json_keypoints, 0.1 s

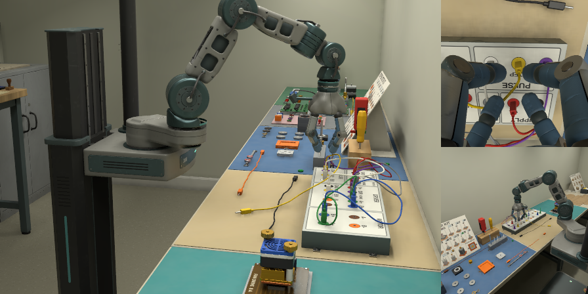R 576 56 134, 0 -1 -100, 69 72 -1, 33, tips 0 -26 158, 26 0 157, 0 26 157, -32 0 157. Base. Camera 617 -1551 525, -21 95 -24, 98 21 1
{"arm": {"points": [575.9, 57.0, 253.5, 557.3, 37.1, 133.7, 593.9, 75.3, 133.4], "thumb": [0.0, -26.0, 157.5], "index": [25.7, 0.0, 157.4], "middle": [0.0, 25.9, 157.5], "ring": [-31.8, 0.0, 157.4]}, "base": [0.0, 0.0, 0.000]}

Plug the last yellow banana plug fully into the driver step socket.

{"arm": {"points": [559.0, 28.9, 268.1, 534.4, 3.8, 150.4, 567.9, 44.1, 146.6], "thumb": [0.0, -26.0, 157.8], "index": [25.1, 0.0, 157.5], "middle": [0.0, 25.7, 157.5], "ring": [-25.8, 0.0, 157.4]}}
